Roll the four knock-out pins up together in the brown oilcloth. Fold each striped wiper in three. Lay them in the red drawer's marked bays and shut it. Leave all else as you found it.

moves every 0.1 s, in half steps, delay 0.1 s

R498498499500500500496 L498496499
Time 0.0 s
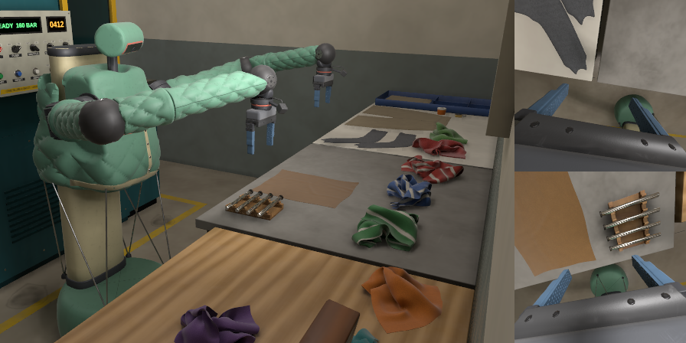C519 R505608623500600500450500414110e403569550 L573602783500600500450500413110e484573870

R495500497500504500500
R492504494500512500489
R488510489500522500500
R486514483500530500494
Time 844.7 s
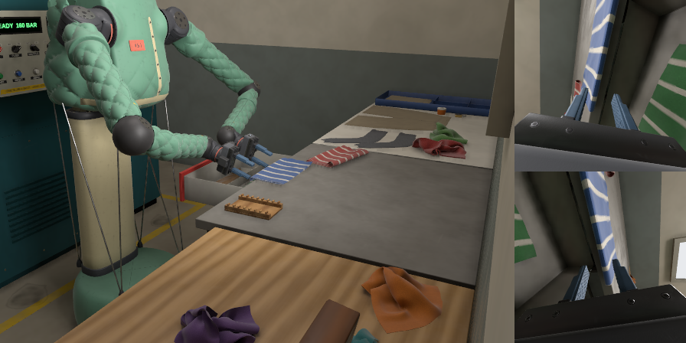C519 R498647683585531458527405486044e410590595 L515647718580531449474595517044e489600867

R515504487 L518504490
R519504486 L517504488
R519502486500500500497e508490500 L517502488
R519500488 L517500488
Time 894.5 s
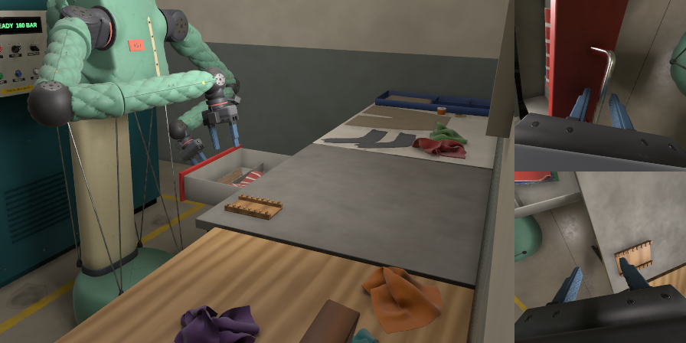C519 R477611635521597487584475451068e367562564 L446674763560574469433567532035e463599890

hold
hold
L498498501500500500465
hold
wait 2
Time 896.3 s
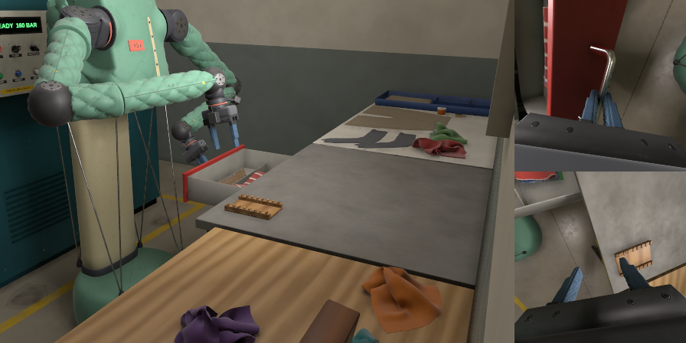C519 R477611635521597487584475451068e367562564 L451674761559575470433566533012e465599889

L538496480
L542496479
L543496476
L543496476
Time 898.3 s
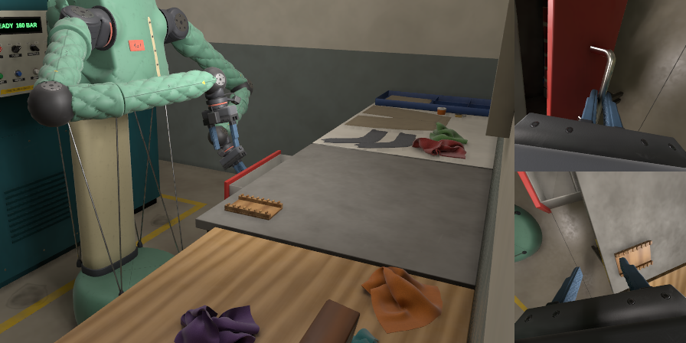C519 R477611635521597487584475451068e367562564 L495674740559575470433566533012e481600876

L544498478
L544498478
L542498479
L542498479
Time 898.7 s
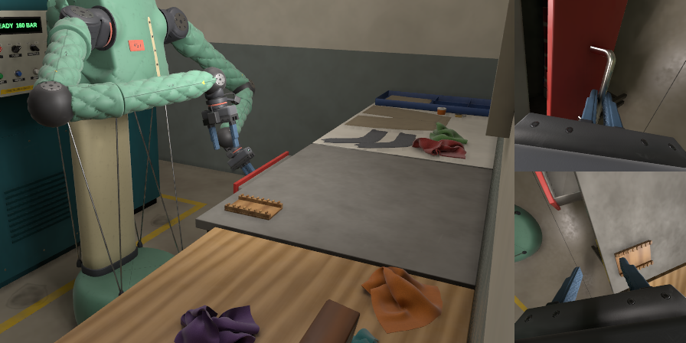C519 R477611635521597487584475451068e367562564 L504674735559575470433566533012e484600872

L542498479
L540498479
L534498481
L525498486
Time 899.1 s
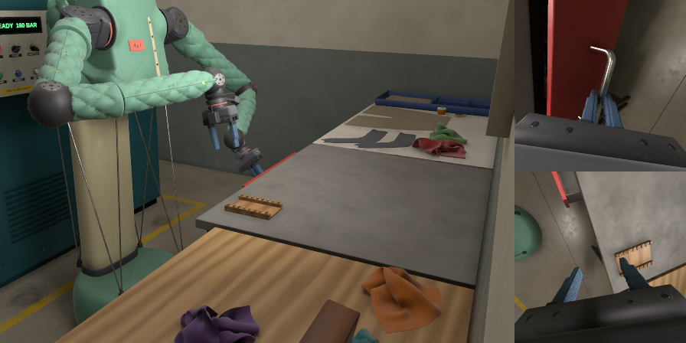C519 R477611635521597487584475451068e367562564 L511674731559575469433566533012e486601870

L518496490
L518496490
L520496490500500500500
L520498490
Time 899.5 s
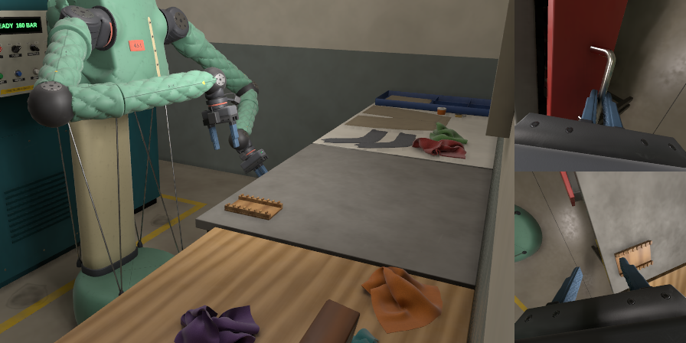C519 R477611635521597487584475451068e367562564 L517674729559575469433566533012e488601867

L518496490
L516496491
R498498501 L516496491
L512496492
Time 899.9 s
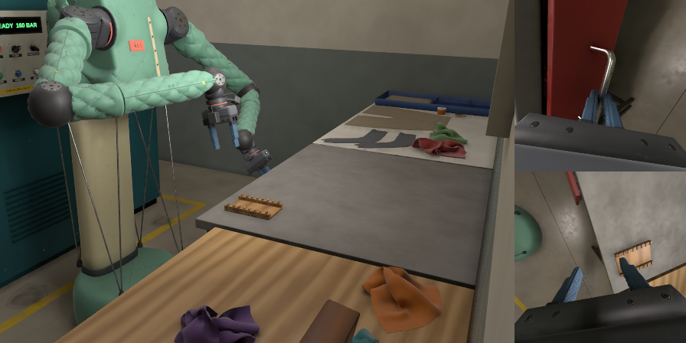C519 R477611635521597487584475451068e367562564 L520674727559575470433566533012e489602865

L507496496
hold
hold
hold
L499496498
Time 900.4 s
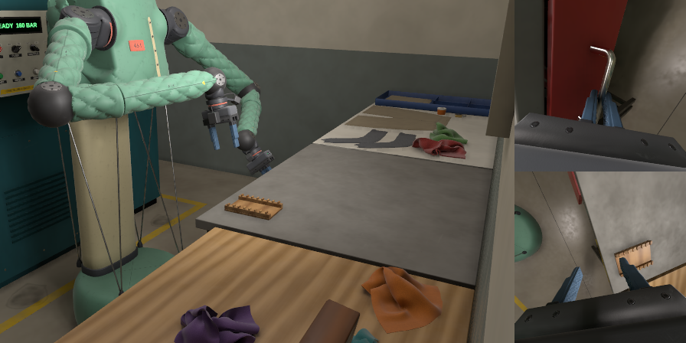C519 R477611635521597487584475451068e367562564 L522674726559575470433566533012e489602865

L501496498
L503496497
L505496496
L505496496
L505496496
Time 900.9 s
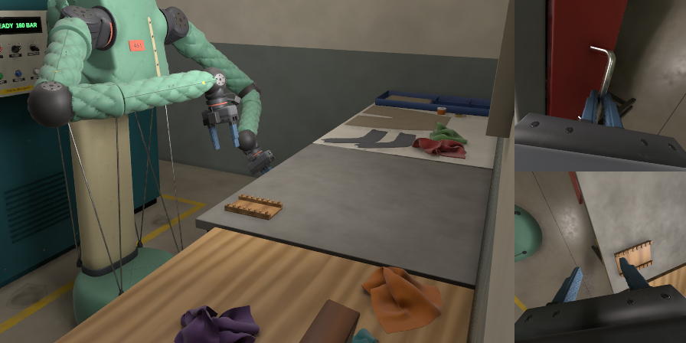C519 R477611635521597487584475451068e367562564 L523674726559575470433566533012e489602865

L503496497
L503496497
L503496497
L505496496
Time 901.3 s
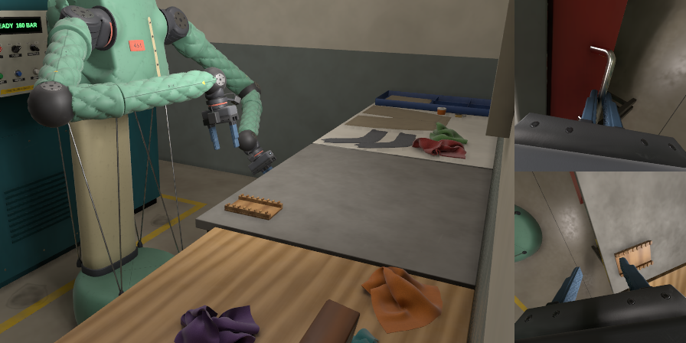C519 R477611635521597487584475451068e367562564 L524674725559575470433566533012e490602864

L505496496
L503496497
L503496497
L503496497
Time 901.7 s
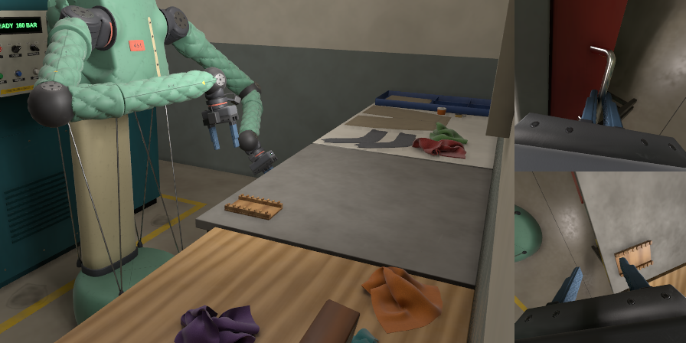C519 R477611635521597487584475451068e367562564 L525674724559575470433566533012e490602863

L503496497
L503496497
L503496497
L505496496
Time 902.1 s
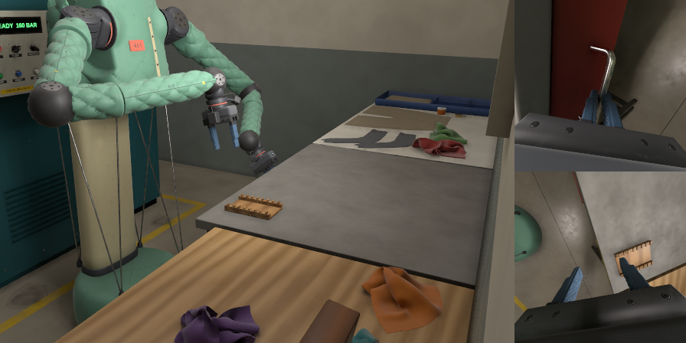C519 R477611635521597487584475451068e367562564 L526674724559575470433566533012e490602863

L507496496
L498498501
hold
hold
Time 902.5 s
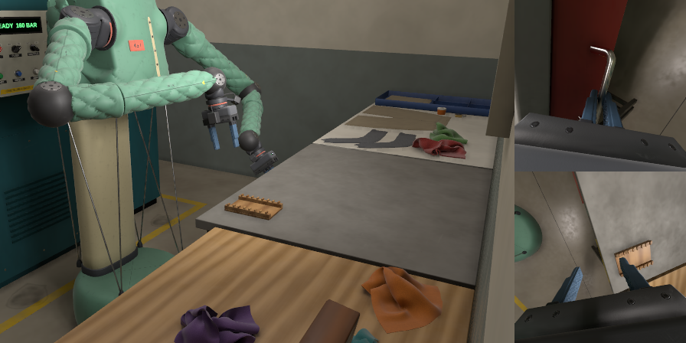C519 R477611635521597487584475451068e367562564 L526674724559575470432566533012e490602863

hold
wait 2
L499496498499500498520
hold
hold
